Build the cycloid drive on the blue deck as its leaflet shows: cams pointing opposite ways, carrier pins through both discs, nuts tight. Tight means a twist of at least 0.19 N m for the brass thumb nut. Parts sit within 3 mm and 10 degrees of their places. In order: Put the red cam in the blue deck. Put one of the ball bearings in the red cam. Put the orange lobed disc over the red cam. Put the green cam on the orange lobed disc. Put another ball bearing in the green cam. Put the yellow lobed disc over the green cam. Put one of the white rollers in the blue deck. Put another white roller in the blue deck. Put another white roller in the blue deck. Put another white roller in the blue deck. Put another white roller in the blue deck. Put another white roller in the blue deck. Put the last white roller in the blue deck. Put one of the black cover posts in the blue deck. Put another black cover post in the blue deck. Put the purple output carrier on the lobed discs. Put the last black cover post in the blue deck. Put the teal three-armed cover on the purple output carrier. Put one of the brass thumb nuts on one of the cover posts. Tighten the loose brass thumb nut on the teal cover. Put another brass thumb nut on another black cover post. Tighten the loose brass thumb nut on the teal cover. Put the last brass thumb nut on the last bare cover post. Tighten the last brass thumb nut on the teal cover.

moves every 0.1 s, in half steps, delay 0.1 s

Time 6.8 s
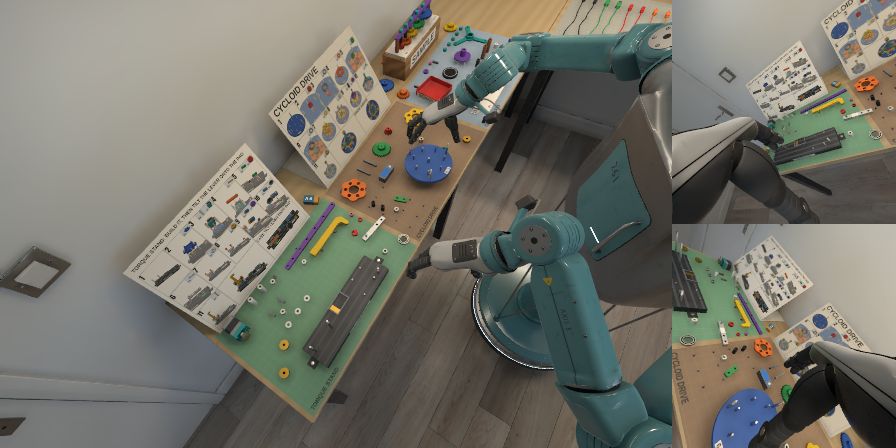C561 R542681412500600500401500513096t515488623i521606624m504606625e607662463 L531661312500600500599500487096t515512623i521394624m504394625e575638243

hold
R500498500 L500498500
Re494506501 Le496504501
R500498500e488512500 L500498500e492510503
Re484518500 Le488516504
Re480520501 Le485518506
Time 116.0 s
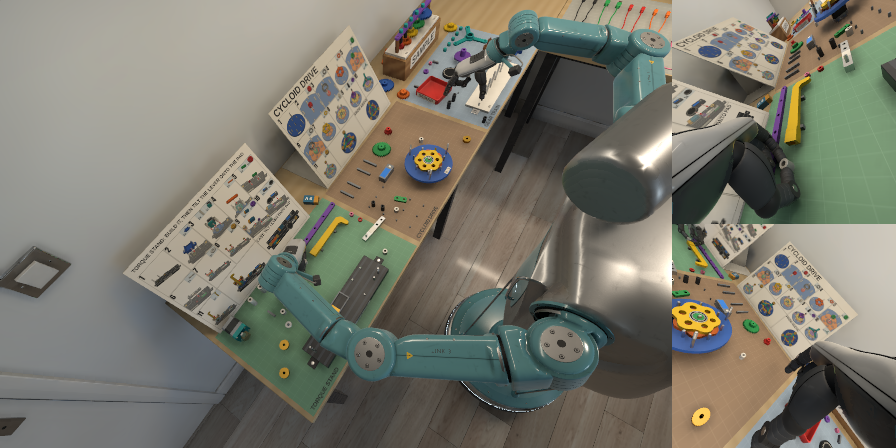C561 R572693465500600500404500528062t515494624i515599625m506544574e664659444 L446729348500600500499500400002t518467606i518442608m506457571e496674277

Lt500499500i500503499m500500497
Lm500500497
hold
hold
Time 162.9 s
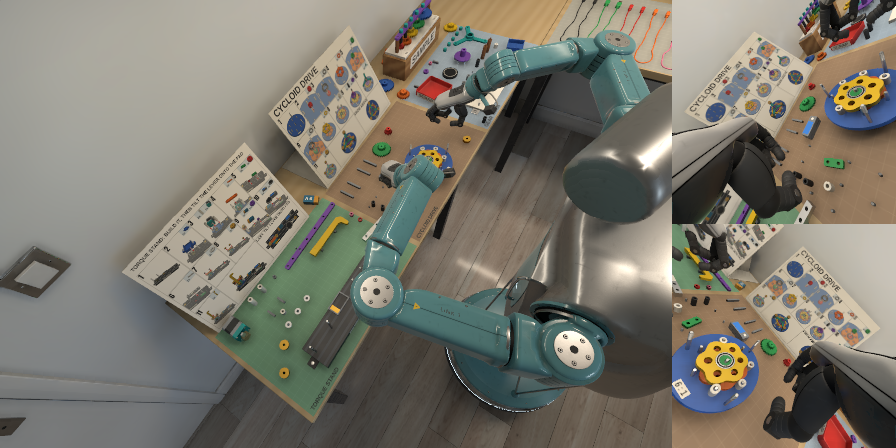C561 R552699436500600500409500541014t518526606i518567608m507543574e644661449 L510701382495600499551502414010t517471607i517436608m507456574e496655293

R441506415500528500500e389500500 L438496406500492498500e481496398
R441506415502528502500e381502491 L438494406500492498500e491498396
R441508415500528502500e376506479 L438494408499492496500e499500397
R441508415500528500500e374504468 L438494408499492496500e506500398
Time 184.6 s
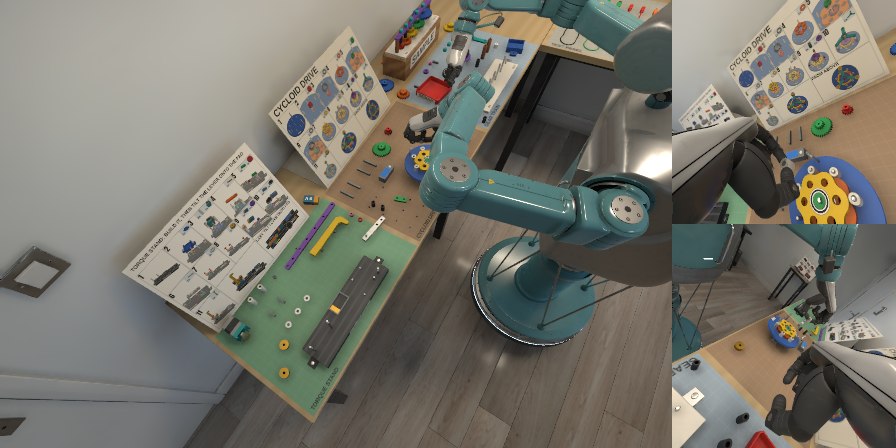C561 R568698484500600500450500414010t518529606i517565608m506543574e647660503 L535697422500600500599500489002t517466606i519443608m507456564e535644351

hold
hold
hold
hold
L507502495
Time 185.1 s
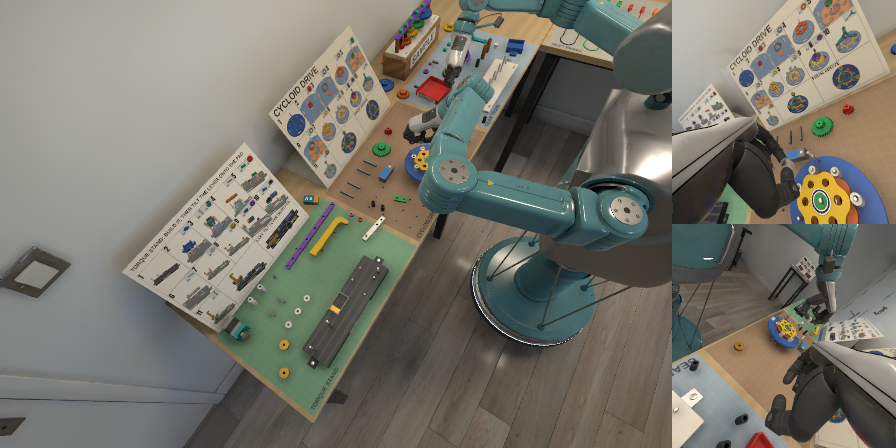C561 R568698484500600500450500414010t518529606i517565608m506543574e647660503 L535697422500600500599500489002t517466606i519443608m507456564e535644351

L517506490
L533510479
L548516469500502500500
L557524463e501488496
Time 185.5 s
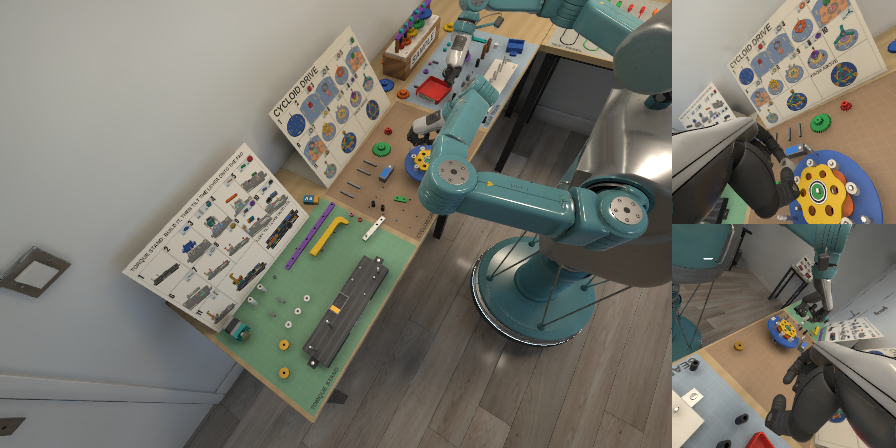C561 R568698484500600500450500414010t518529606i517565608m506543574e647660503 L540698419500600500599500489002t517466606i519443608m507456564e535645350

L557534463e502484500
L541544474e501506508
L522550487e497524508
L507544495e497520505
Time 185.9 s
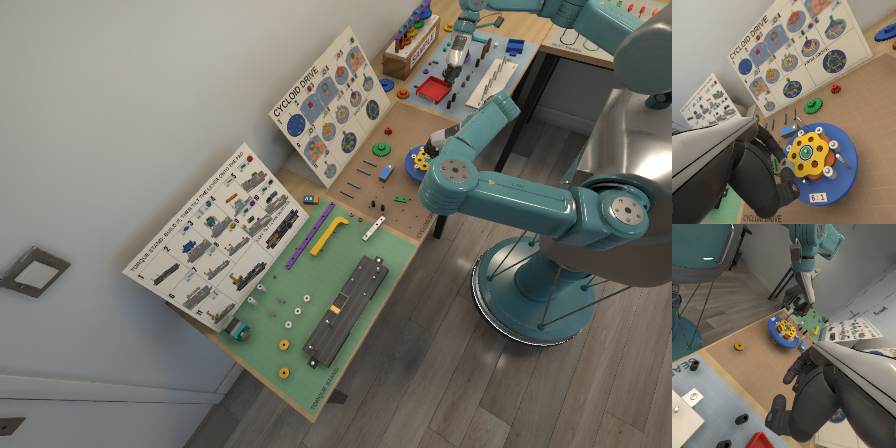C561 R568698484500600500450500414010t518529606i517565608m506543574e647660503 L550706413500600500599500488002t517466606i519443608m507456564e535646351

L502528498e498514502
L500514500
hold
hold
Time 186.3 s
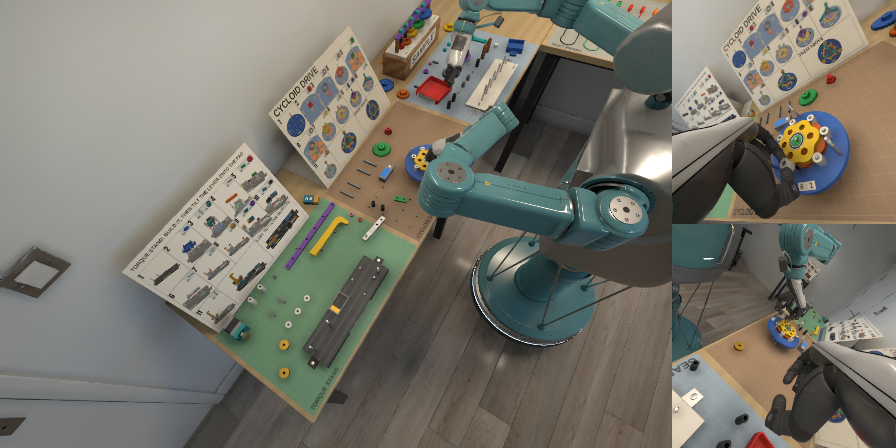C561 R568698484500600500450500414010t518529606i517565608m506543574e647660503 L550711412500600500599500488002t517466606i519443608m507456564e535648351

hold
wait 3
L500500498500502502500
L499500496501502506500
L499500494501500508500
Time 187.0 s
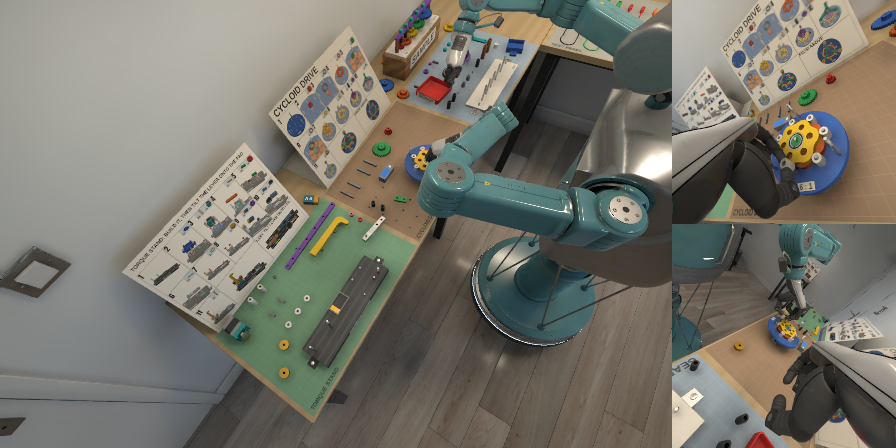C561 R568698484500600500450500414010t518529606i517565608m506543574e647660503 L550711412499600500599501487002t517466606i519443608m507456564e535648351

L500504498
L500506500
L500506500
L500504500
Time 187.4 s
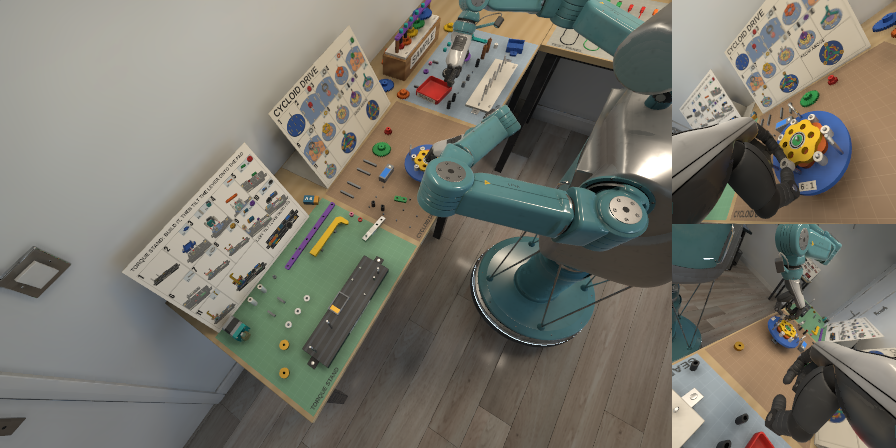C561 R568698484500600500450500414010t518529606i517565608m506543574e647660503 L550712412496600500599504488002t517466606i519443608m507456564e535648352

L502504500
hold
L500502498
L500504500498500498500
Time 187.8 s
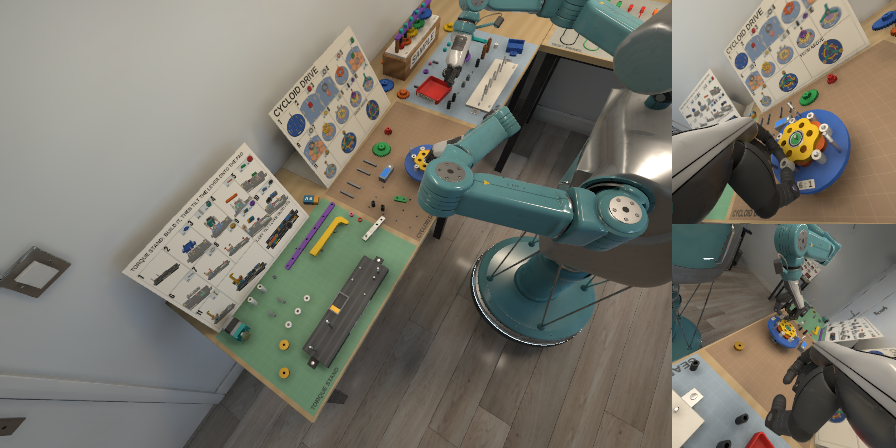C561 R568698484500600500450500414010t518529606i517565608m506543574e647660503 L550713411496600500599504487002t517466606i519443608m507456564e535649352

L500508500493500493500
L500508502493500493500
hold
hold
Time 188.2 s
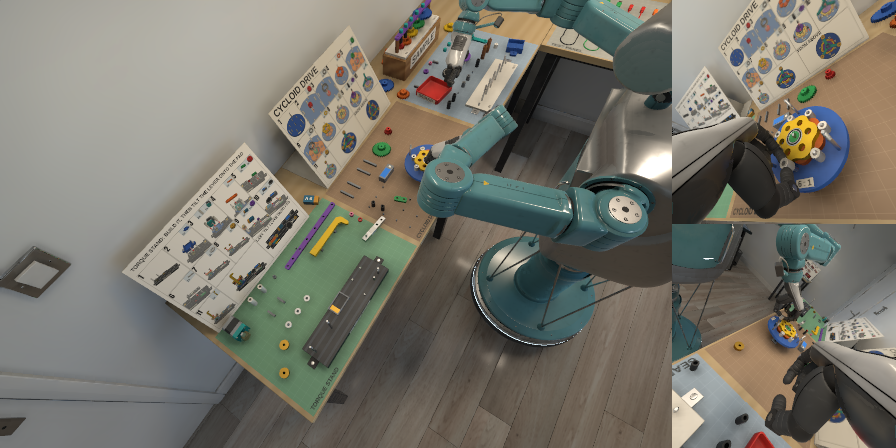C561 R568698484500600500450500414010t518529606i517565608m506543574e647660503 L550714411499600497599500488002t517466606i519442608m507456564e535649352

hold
Lt500499500i500502499
Lt500501500i500501500
Li500499500
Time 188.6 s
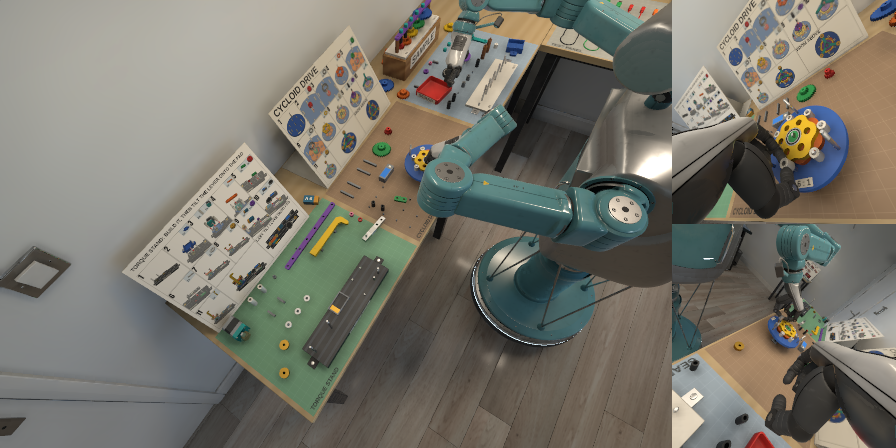C561 R568698484500600500450500414010t518529606i517565608m506543574e647660503 L550714411500600497599500488002t517466606i518442608m507456564e535649352

Lt500502500i500498500
Lt500502500i500498500
Lt500503500i500497500
Lt500503500i500495500m500500501
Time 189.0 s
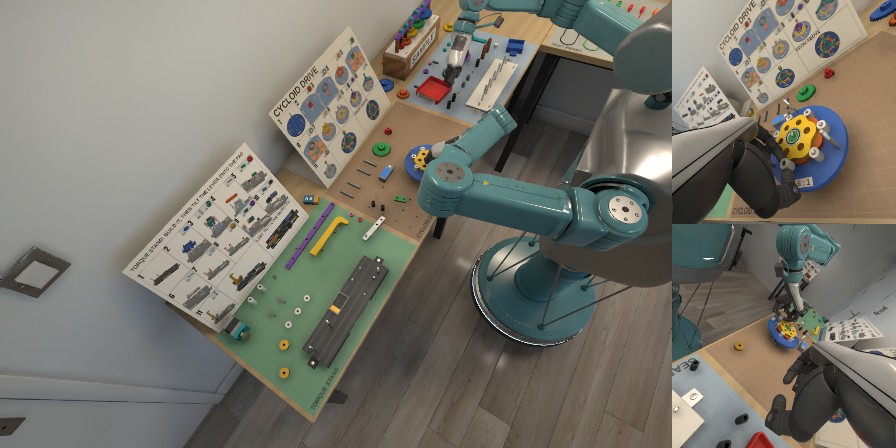C561 R568698484500600500450500414010t518529606i517565608m506543574e647660503 L550714411500600497599500487006t517469606i518440608m507456564e535649352

Lt500501500i499496499m500501505
Lm500501507
Lm499500506
Lm499500505
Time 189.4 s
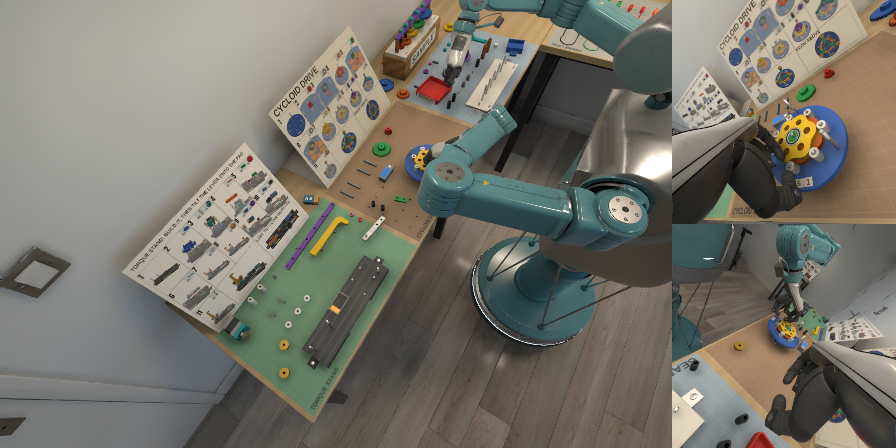C561 R568698484500600500450500414010t518529606i517565608m506543574e647660503 L550714411499600497599500487009t517470606i518436607m507457570e535649352

hold
Lm500500502
hold
hold
R507500509500510500500t500497501i500503500 L500488500
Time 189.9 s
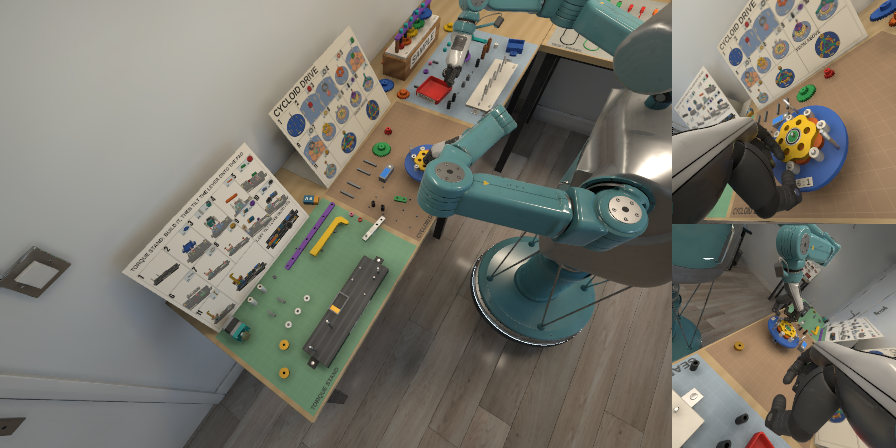C561 R568698484500600500450500414010t518529606i517565608m506543574e647660503 L550714411499600497599500487009t517470606i518435608m506457573e535649352

R515502520500520500500 L498476498500502500500
R529502532500534500500 L493458495500504500500
R537502543500546500500 L484446486500508500500
R544502556500558500500 L463452469500518498500m500500501e493466426
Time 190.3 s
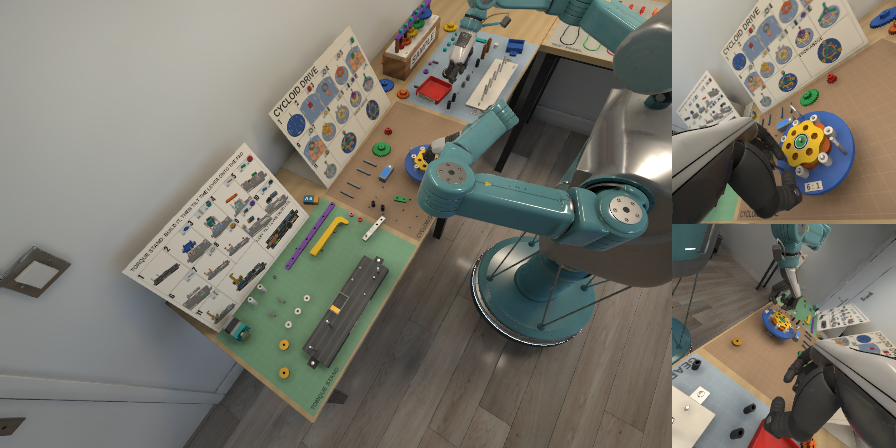C561 R573698491500600500431500427014t518526607i517568608m506543574e657660506 L549706410499600497599500484009t517470606i518435608m506457573e534645348

R549504562500564500500 L443464452500528498500
R552504563500566500500 L430478437502536498500
R554506563498566500500 L427486430502540500500
R554504563498566500500 L432490423502540500500
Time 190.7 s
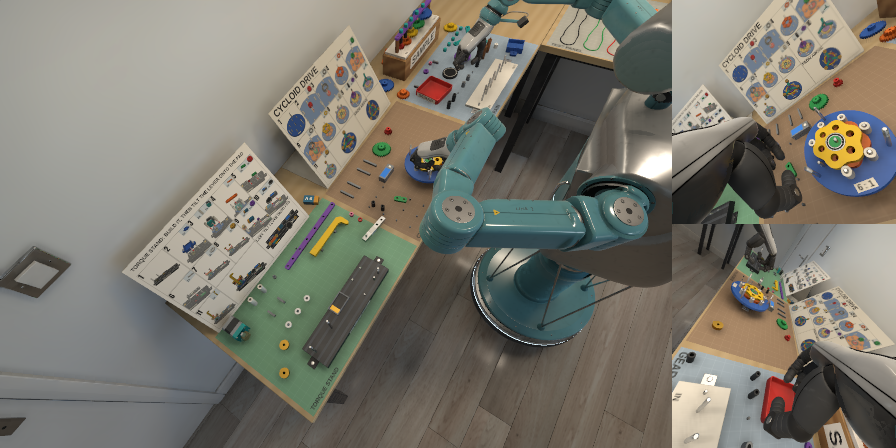C561 R584699504500600500406500467014t518526607i517568608m506543574e676659508 L535701398500600498592499461009t517470606i518435608m506457574e534644321

R554504563500568500500 L440490418502542500500
R552504565500568500500 L449490410502542500500
R552504565500566500500 L458492405502540500500
R552504565500566498500 L469492410502538500500
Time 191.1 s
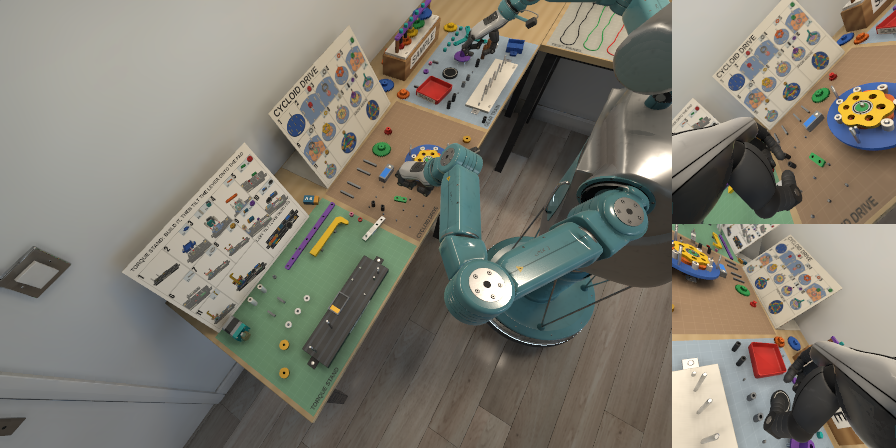C561 R595700517499600500401499515014t518526607i517568608m506543574e691659506 L524699380500600499577500436009t517470606i518435608m506457574e544650291

R552504563500568498500 L476492421500534500500
R552504563500568500500 L484494442500524500500
R552504565500568500500 L489498465500514500500
R552504565500568500500 L496500484
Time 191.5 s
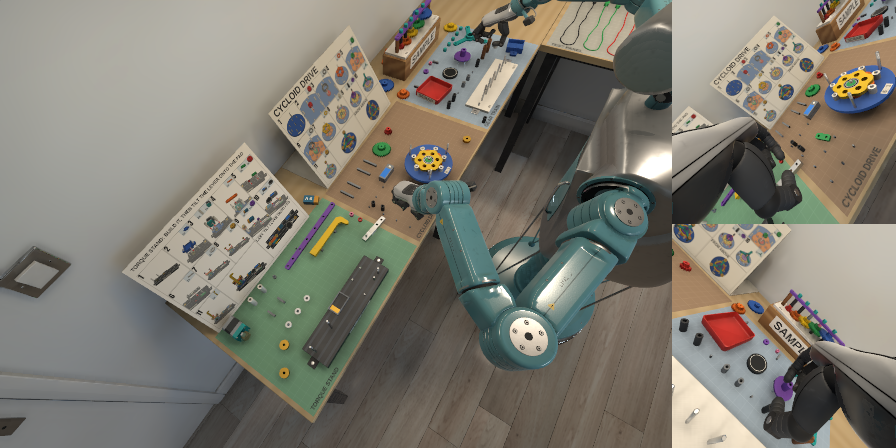C561 R606701531500600500420500560014t518526607i517568608m506543574e698658504 L520697367500600500564500423009t517470606i518435608m506457574e555655278

R552504565500568500500
R552504563500566500500
R552504563502566498500e494494503 L500500500
R552506563502568498500e490494503
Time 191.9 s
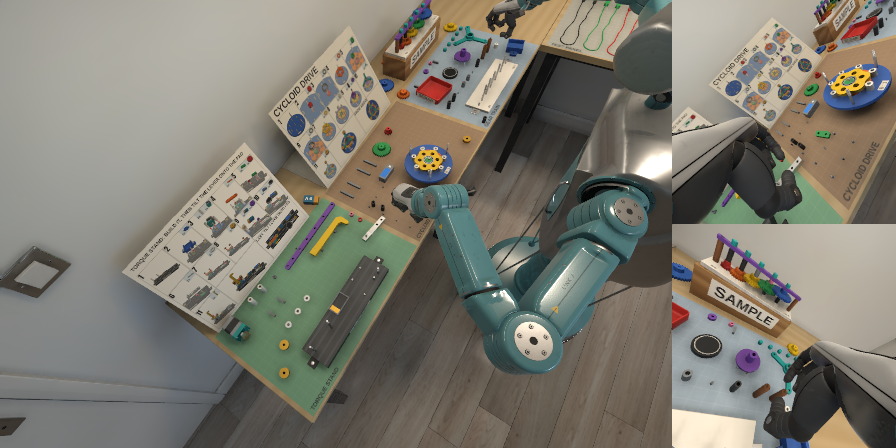C561 R617702544500600499458500591014t518526607i517568608m506543574e699658504 L520698367500600500563500422009t517470606i518435608m506457574e555655277

R550508564500568500500
R549520562500564500500
R544534556502558498500
R530554538502540498500
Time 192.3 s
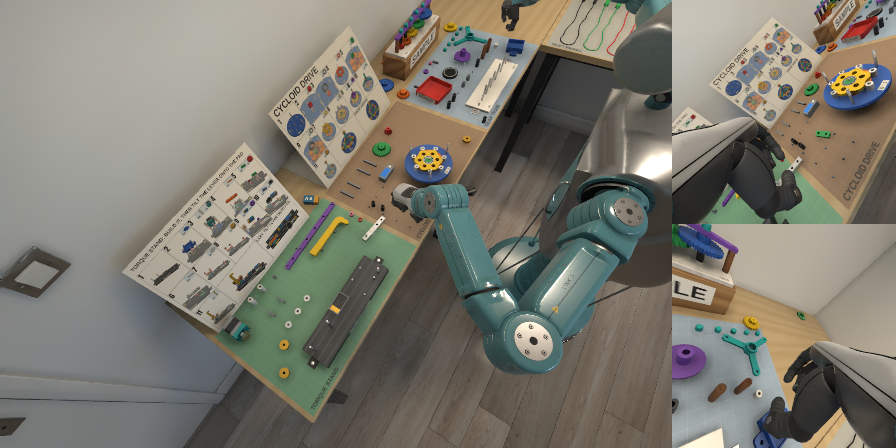C561 R628706557500600500504500600014t518526607i517568608m506543574e696658505 L520697367500600500563500422009t517470606i518435608m506457574e555655277

R513564518500518500500
R505556505500506500500
R502538500
R500520498
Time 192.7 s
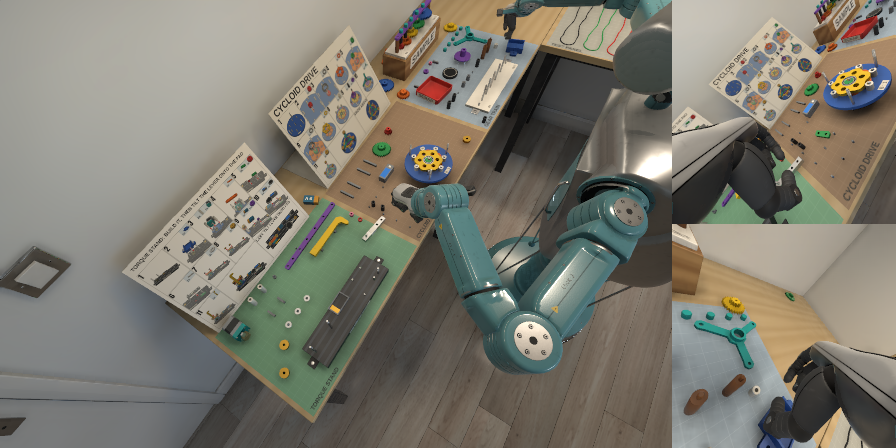C561 R630717560500600500513500599014t518526607i517568608m506543574e694661505 L520698367500600500563500422009t517470606i518435608m506457574e555655277

hold
hold
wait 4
R494508503
R489518508
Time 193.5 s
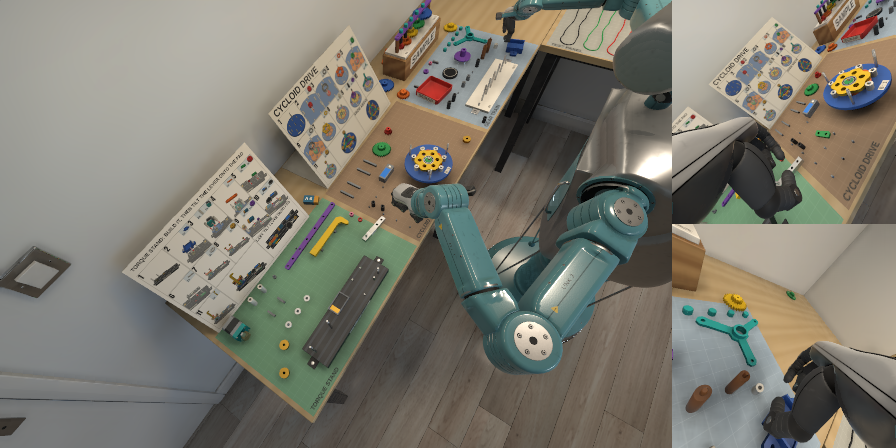C561 R630718559500600500513500599014t518526607i517568608m506543574e693661505 L520698367500600500563500422009t517470606i518435608m506457574e555655278

R483530510
R481536511
R485536506
R492530503
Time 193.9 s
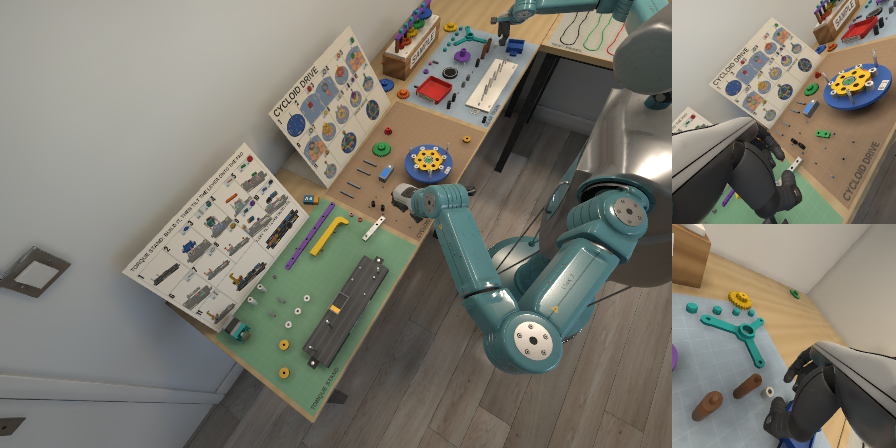C561 R626724561500600499513500599014t518526607i517568608m506543574e689664506 L520698367500600500563500422009t517470606i518435608m506457574e555655277

R498524502
R500520500
hold
hold
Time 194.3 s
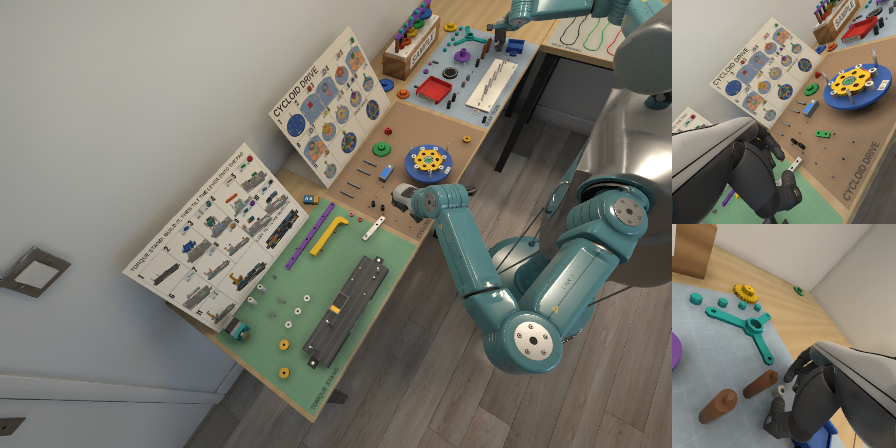C561 R626729562500600500512500599014t518526607i517568608m506543574e688665506 L520698367500600500563500422009t517470606i518435608m506457574e555655277

hold
R500500500t500506500i500495500
hold
Ri501495500
Ri501494500
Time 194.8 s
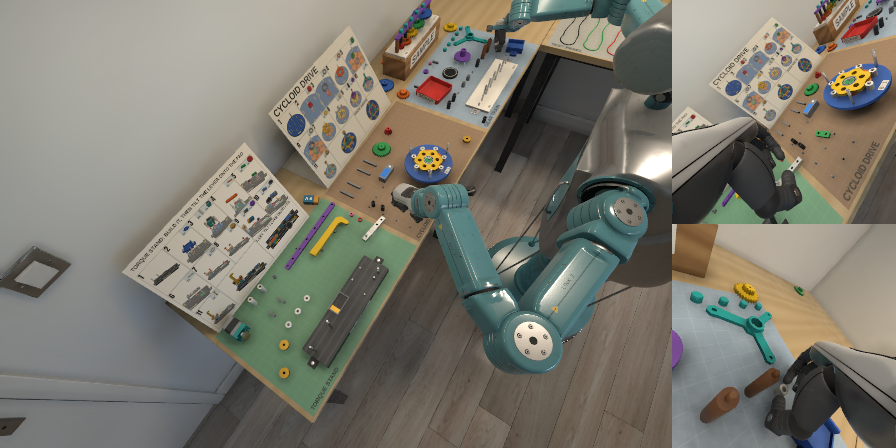C561 R626729562500600500512500599008t518531607i518564608m506543574e688665506 L520698367500600500563500422009t517470606i518435608m506457574e555655277

Ri501494500
Rt500501499i500494499
Rt500503499i500494499
Rt500500499i500498499
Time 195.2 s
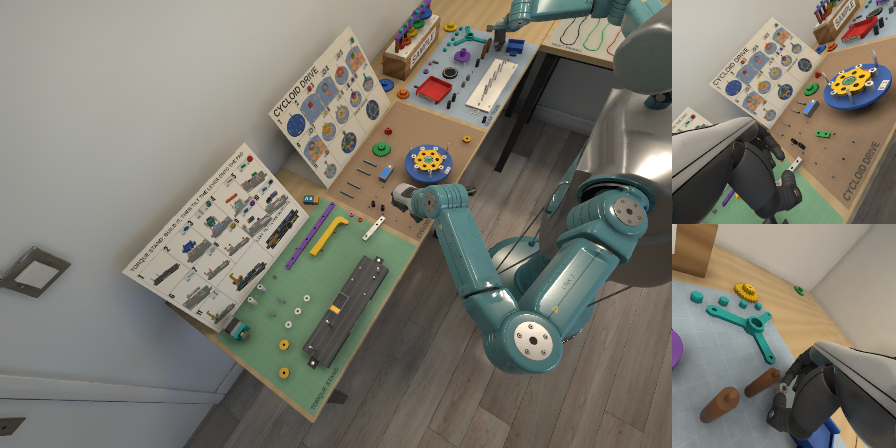C561 R626729562500600500512500599003t518532607i518558608m506543574e688665506 L520698367500600500563500422009t517470606i518435608m506457574e555655277

Rt500502498i500497498m500500497
hold
Rt501504498i501496498m500500497
Rm500500497
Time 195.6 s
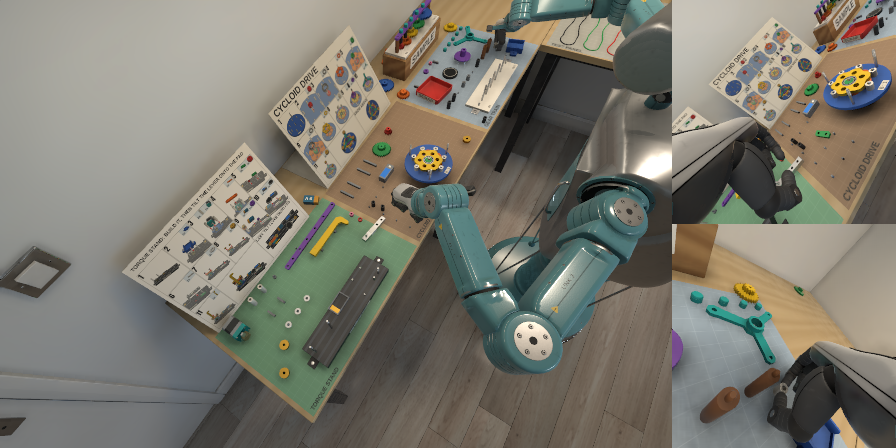C561 R626729562500600500512500599002t518533606i518557608m506543571e688665506 L520698367500600500563500422009t517470606i518435608m506457574e555655277

Rt500503499m500500497
Rm500500497
hold
R500498500m500500497
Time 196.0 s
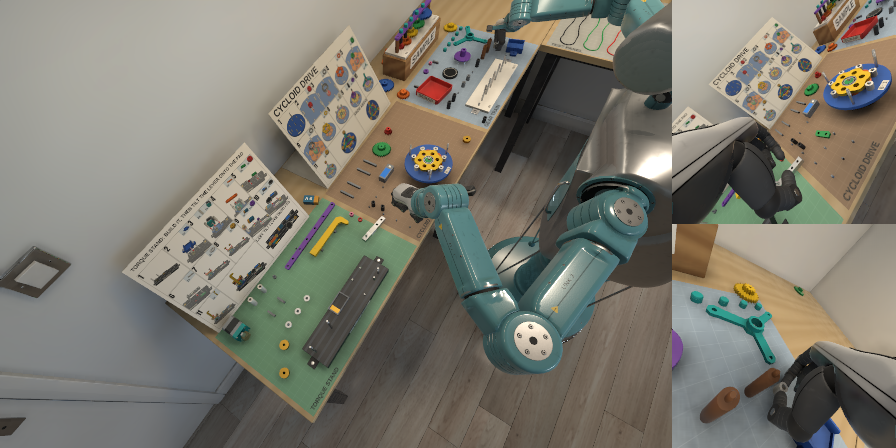C561 R626729562500600500512500599002t518534606i519557608m506543568e688665506 L520698367500600500563500422009t517470606i518435608m506457574e555655277

R500488500
R500472500e502484502
R500452500t500502499m500501499
R500436500
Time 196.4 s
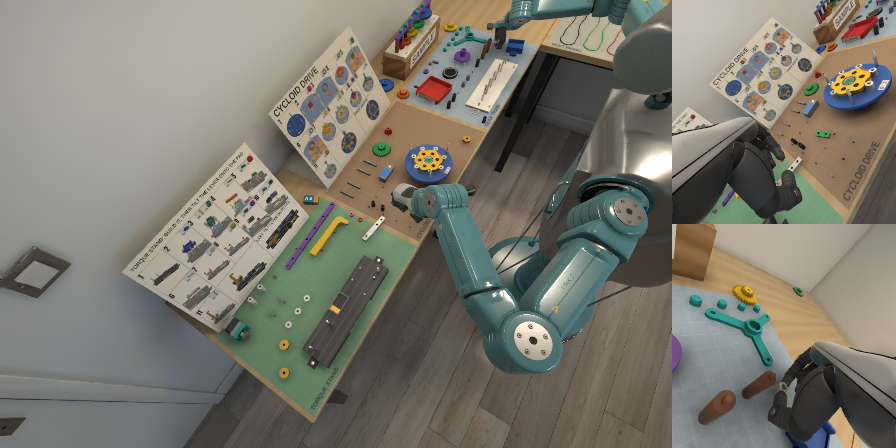C561 R626725562500600500513500599001t518534606i519557608m506543565e689663507 L520698367500600500563500422009t517470606i518435608m506457574e555655278

R500428498
R497426492500498500500
R487428478500492500500
R476434459500488500500
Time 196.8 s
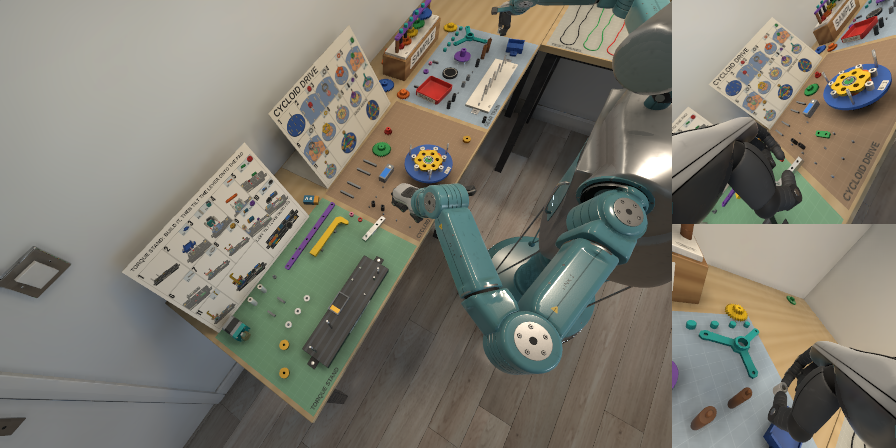C561 R625710561500600500511500599002t518534606i519557608m506544565e690659506 L520697367500600500563500422009t517470606i518435608m506457574e555655278

R465454436500482498500
R456474419500476498500
R448488408500472500500
R446496405500470500500e484494502
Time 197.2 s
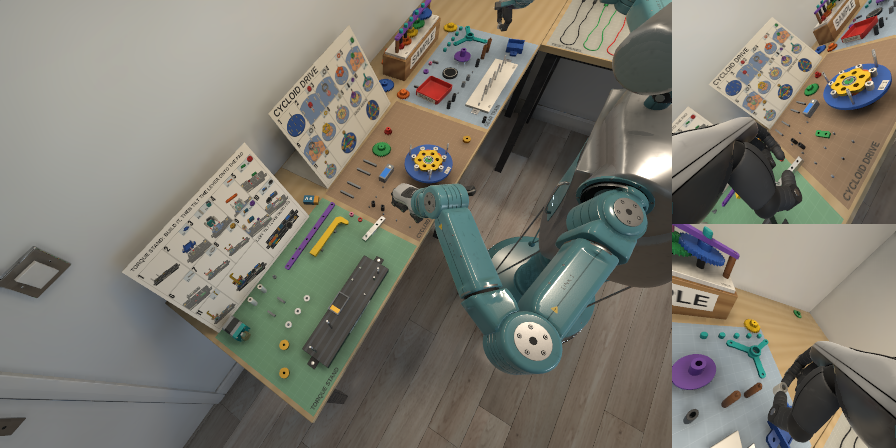C561 R617701546500600501497499600002t518534606i519557608m506544565e690658506 L520698367500600500563500422009t517470606i518435608m506457574e555655278

R446502403498470500500e476494503
R446502403498472500500e475496506
R448502402498472500500
R446500403498470500500
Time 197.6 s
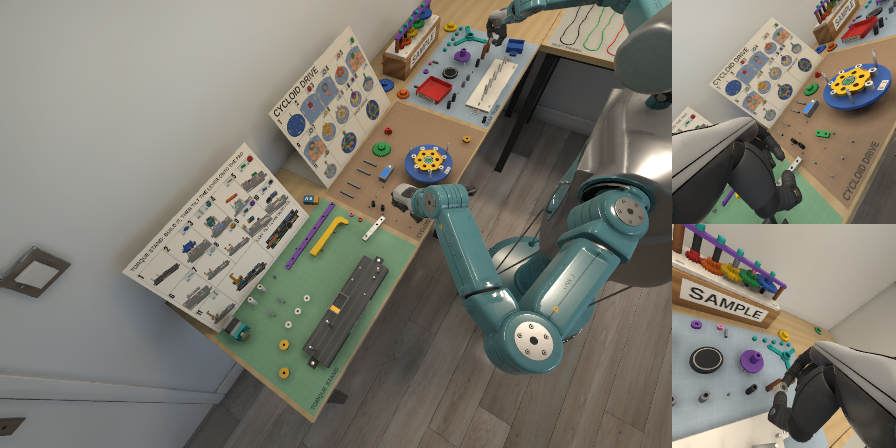C561 R606701526500600501476499597002t518534606i519557608m506544565e684657507 L520698367500600500563500422009t517470606i518435608m506457574e555655278

R446498403498470500500
R446500403500472500500
R446502405500472500500
R448500404500472500500e435496497
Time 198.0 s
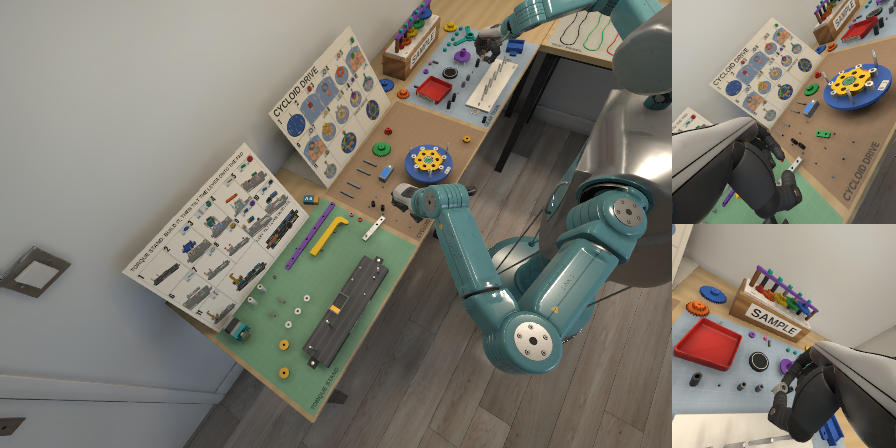C561 R594701505500600501456499590002t518534606i519557608m506544565e673658508 L520697367500600500563500422009t517470606i518435608m506457574e555655278

R448500402498470500500e432494494
R446500403498470500500e428496490
R446502403498470500500e425500486
R446500405500472500500
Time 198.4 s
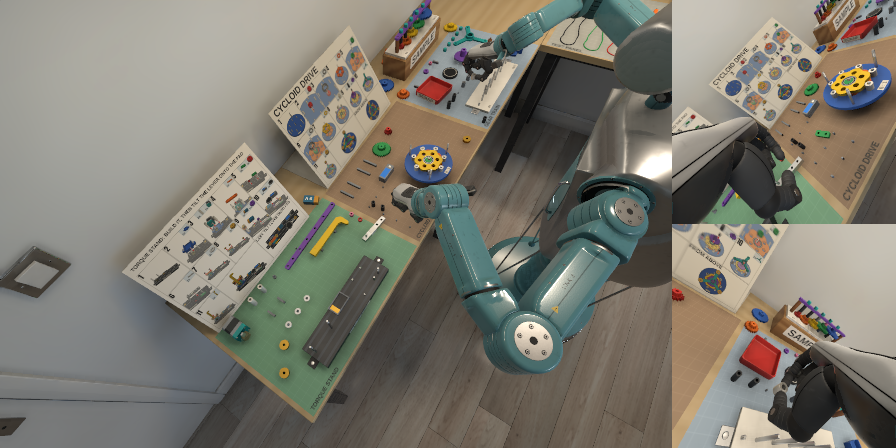C561 R583701485500600500438500578002t518534606i519557608m506544565e657657506 L520698367500600500563500422009t517470606i518435608m506457574e555655278

R448498404500472500500
R448500402500472500500
R446500403498470500500e422498467
R446500403498470500500e426494462
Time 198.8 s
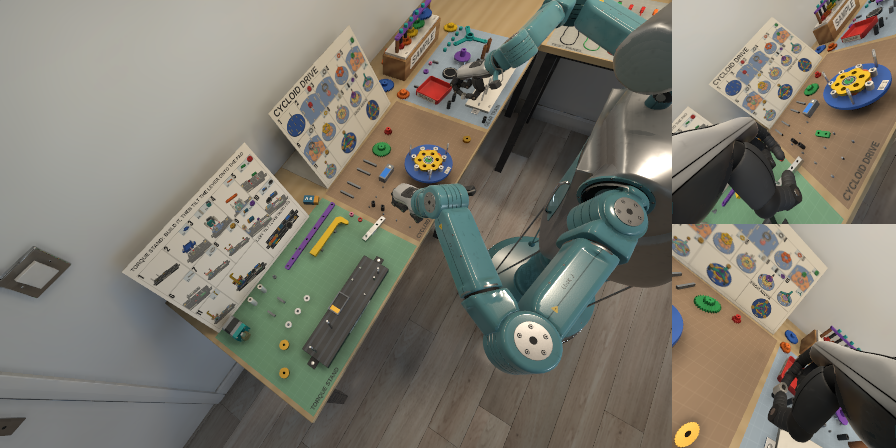C561 R571701465500600501423500564002t518534606i519557608m506544565e640658500 L520698367500600500563500422009t517470606i518435608m506457574e555655278

R446500403500470500500e427496456
R448500402500472502500e431500453
R448500404500472502500e434502449
R446500405498470500500e437500444
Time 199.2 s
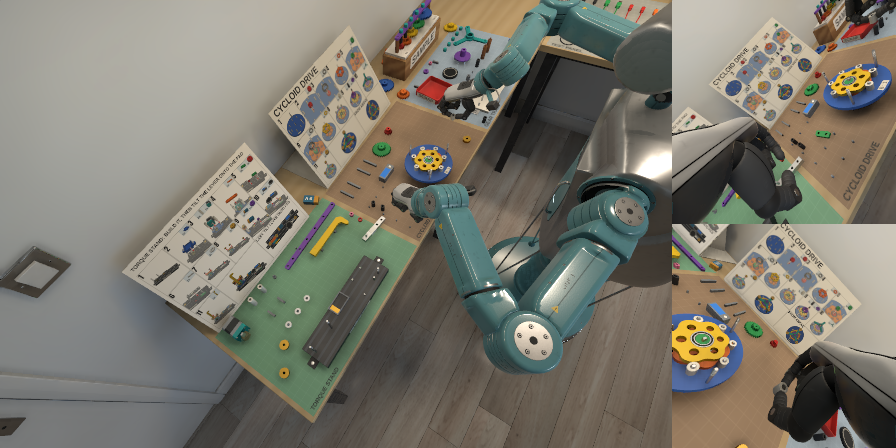C561 R560701444500600500411500546002t518534606i519557608m506544565e625657490 L520698366500600500563500422009t517470606i518435608m506457574e555655278

R446500403498470500500e441500442
R448500404500472502500e445500439
R448502408500472502500e448502437
R451510414498474502500e457506440
